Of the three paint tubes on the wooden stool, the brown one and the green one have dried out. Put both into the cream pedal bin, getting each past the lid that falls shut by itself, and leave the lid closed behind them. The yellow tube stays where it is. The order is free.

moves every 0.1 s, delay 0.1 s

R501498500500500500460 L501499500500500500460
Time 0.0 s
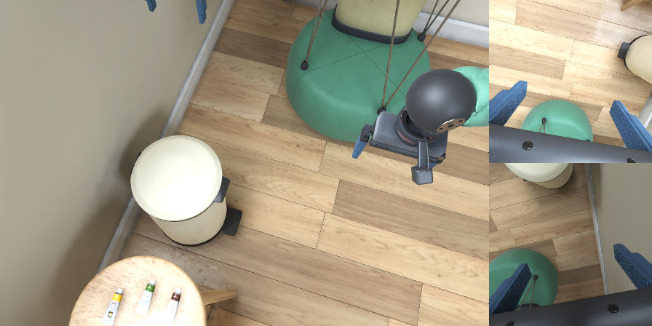C566 R463663414500600500405500532110e488637534 L569669324500600500405500531110e691624354

R499498490497500501460e489496496 L496503500499502501460
R498498475492500503460e480492492 L489509501498506503460
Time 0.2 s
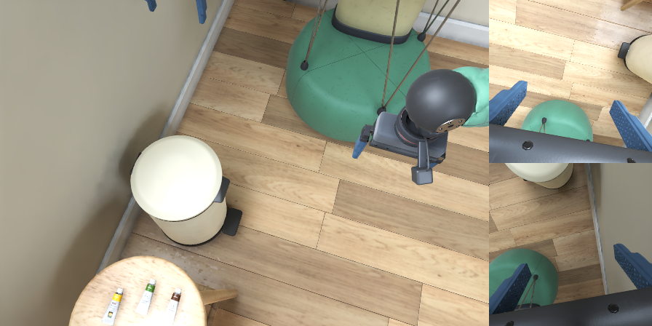C566 R463662412500600499405500532095e486636533 L569670324500600500405500532109e691624354

R496498459487500504460e485499483 L481515502497509504460
R500499500500500500474 L503496500500498499460
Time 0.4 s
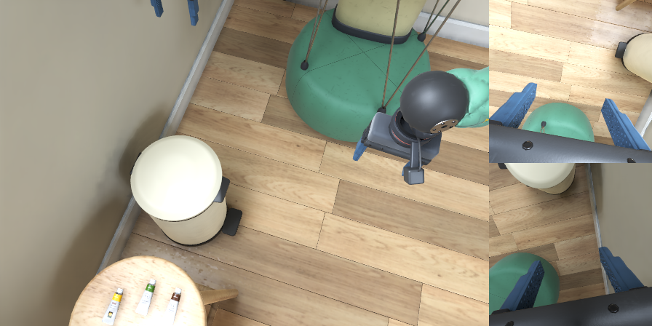C566 R463662411499600497405500532059e485635533 L565673324497600498408498539069e689625354

L512488499502494498460
L510492499501497499460
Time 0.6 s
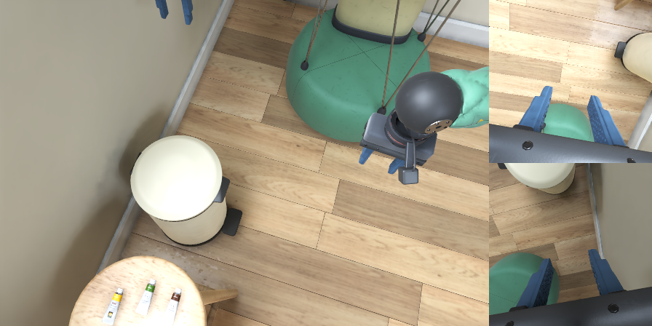C566 R463663410499600497405500532048e485635533 L568670324499600500406499534018e690624354

L500500502500500500471
R501499501
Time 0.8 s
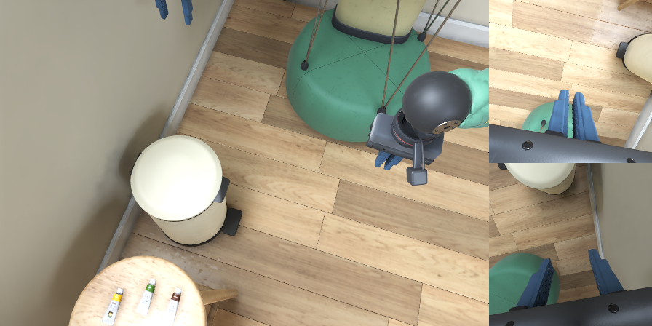C566 R463663410499600497405500532048e485635533 L568671324499600499406499534000e690624354

R503500498498500501500 L499499501
R515509484492500503500 L494505501499504502500
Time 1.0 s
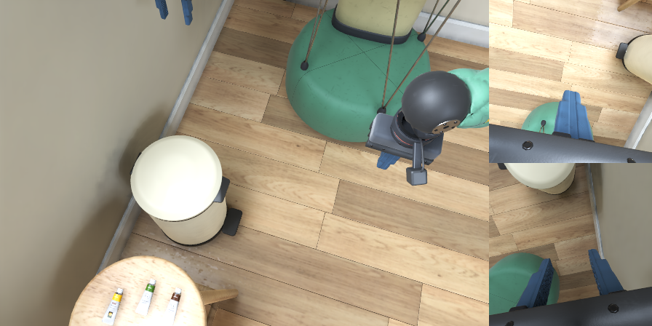C566 R463663410499600496405500532048e485636533 L568671324499600499406499533000e690625354

R527517468486500504500 L486511502497507503500
R527516454484500505500 L481517502496509504500
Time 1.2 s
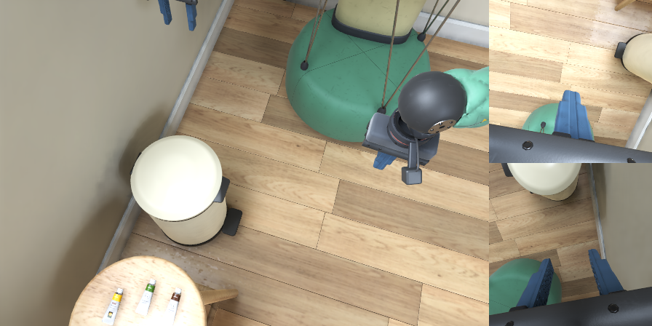C566 R470668401495599484405500532048e490639532 L564674324496600497408498540000e689625355

R520511446486500505500 L477520501496511505500
R511505444492500503500 L476521501496512506500
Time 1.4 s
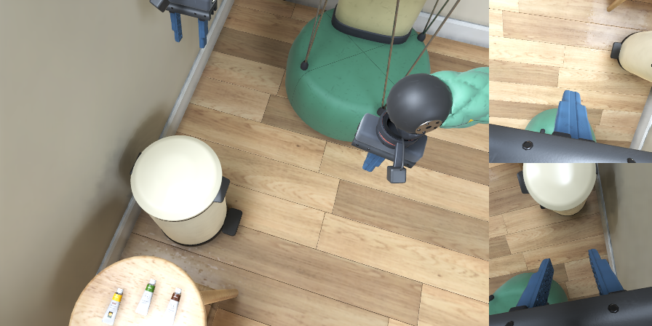C566 R472670392492597477405500532048e494643527 L560678324493600495411496546000e686626355

R504501446 L475520502495512506500
R498498447 L475520503495512506500
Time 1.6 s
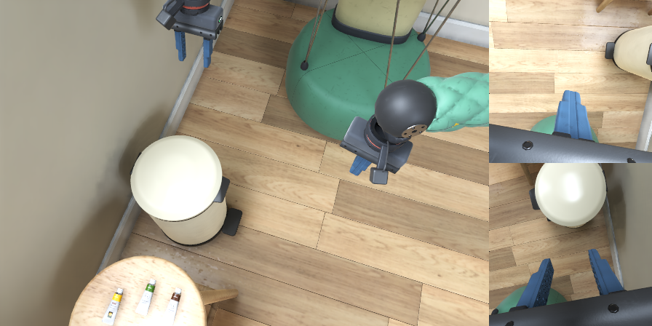C566 R473670381492597475405500532048e493646516 L554682325489599493416494553000e684627356

R496497447 L474521503495512506500
R494497448e496508442 L475520502495512506500
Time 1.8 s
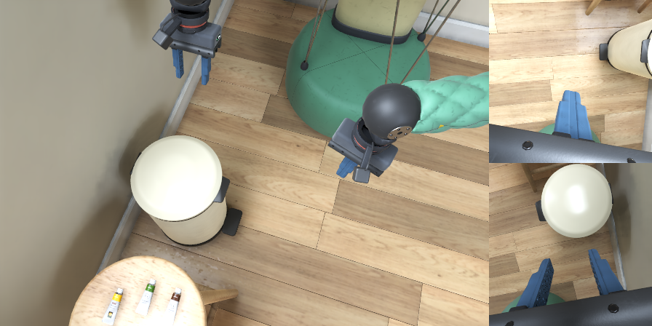C566 R472670370492597475405500532048e491648505 L549687325484598491421493561000e681628356

R492497448 L475520503495512507500
R490497448 L475520503495512507500e486503500
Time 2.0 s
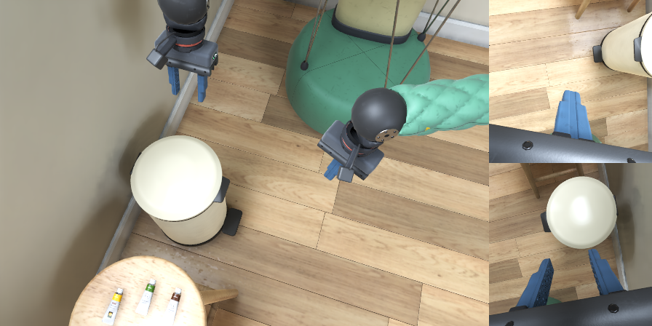C566 R469670356492597475405500532048e491649493 L542693326477597489429491569000e678629357

R489497449 L475520503495512506500
R488498449 L474519503495512506500
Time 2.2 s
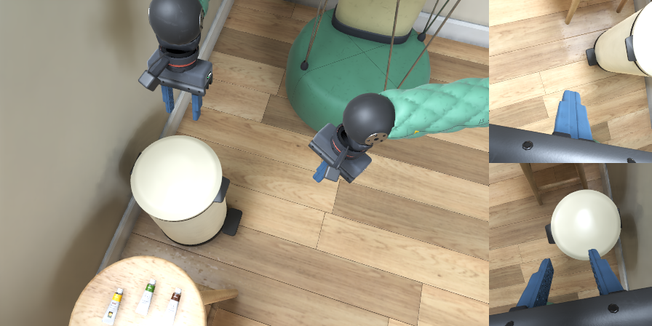C566 R467670348492597475405500532048e489649482 L538696326474596488434491574000e675630357

R488497449 L475520503496511506500
R488497449 L475520503496512506500
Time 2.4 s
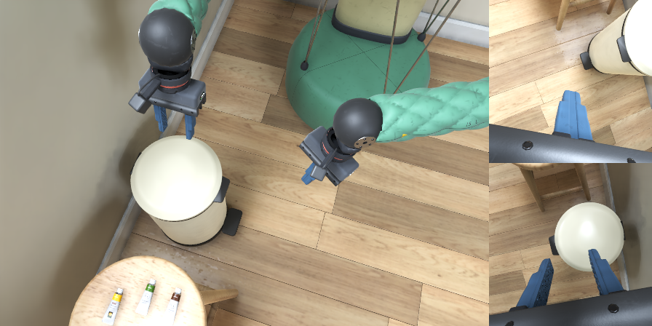C566 R464670337492597475405500532048e488648471 L532701327469594487440491580000e672631358

R489497450 L475519503495512506500
R488497450 L476519503495511506500
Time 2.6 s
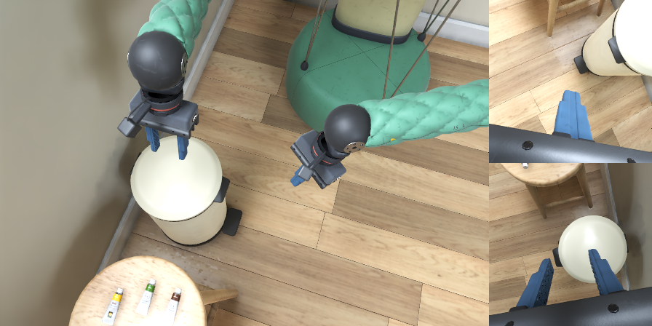C566 R462670326492597475405500532048e487646461 L527706327464592487448491585000e668632358

R488497449 L475520504495512506500
R488497449 L476520503495512506500
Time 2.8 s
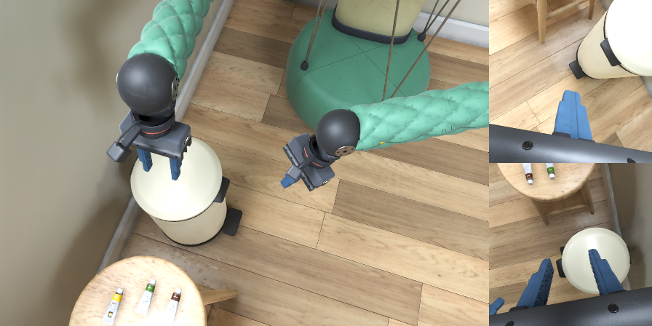C566 R458670312492597475405500532048e486644450 L520712328458590488459493591000e665632359

R488497449 L474519504496512506500
R488497451 L476519503496511506500e475498499
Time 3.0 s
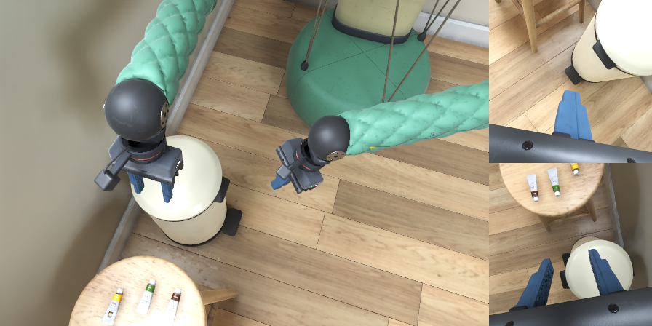C566 R456670304492597476405500532048e486640439 L516715328454588489464493593000e660633360

R487497449 L475519504495512506500
R488497450 L476519503495512506500
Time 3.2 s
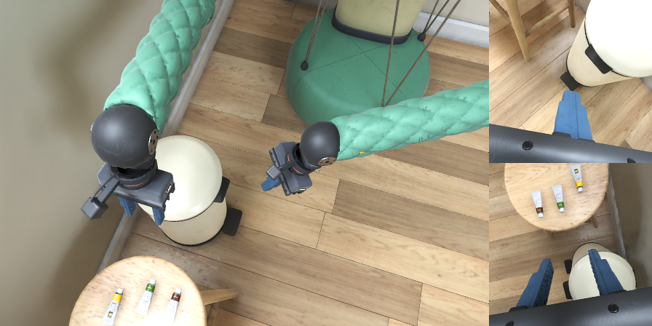C566 R453670293492597476405500532048e486635429 L510719329450586490473495596000e655632359

R488497451 L476519505495511506500
R490497457 L479516503496510505500
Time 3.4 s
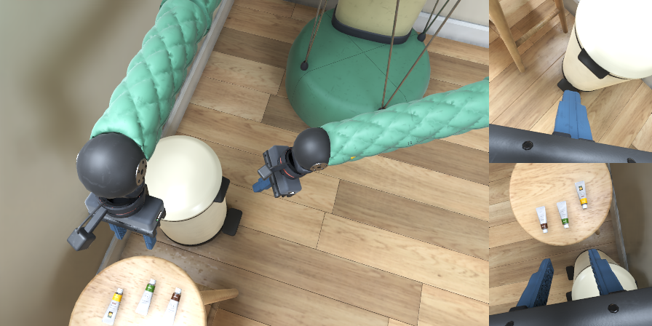C566 R450670282492597475405500532048e486629418 L505724330445583491481498598000e650632360

R492497465 L483513503497508504500
R496497480 L490506501498505502500
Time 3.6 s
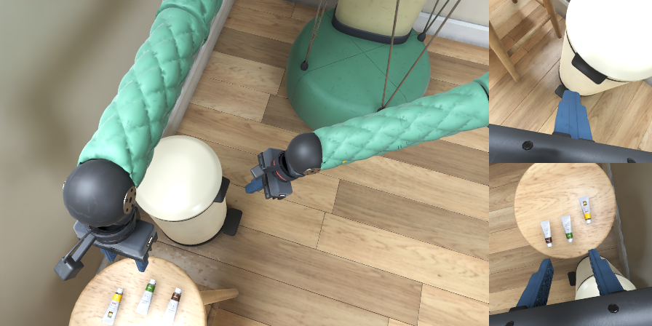C566 R448670274492597476405500532048e486624410 L501727330442581493488500599000e646632360

R500497494 L497501502499502501500
hold
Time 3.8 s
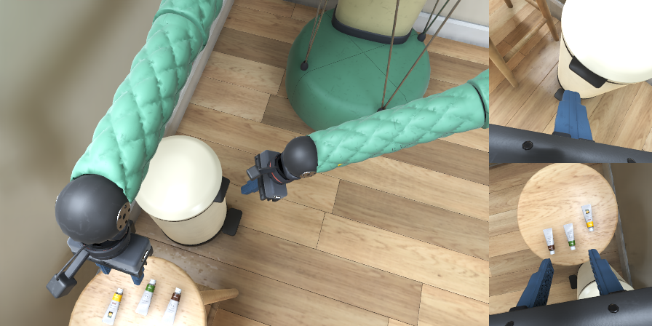C566 R448670273492597475405500532048e486623408 L500728330442581494490500599000e645632360

hold
L501498501
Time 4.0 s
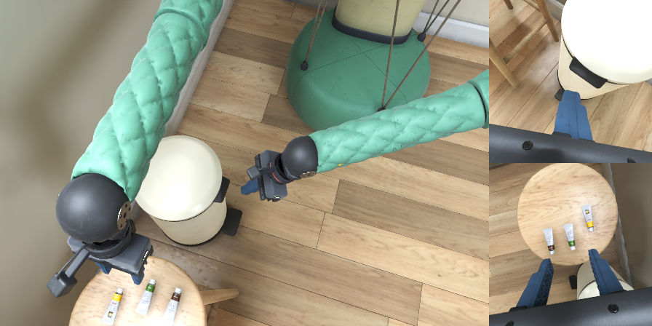C566 R448670273492596475405500532048e486623409 L500728330441581494490500599000e645632360

hold
L501498502
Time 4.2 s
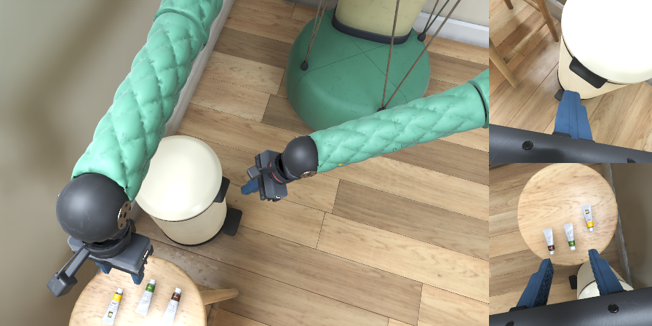C566 R448670273492596475405500532048e486623409 L500728330442581494489500599000e645632360

R501497501
L501497502
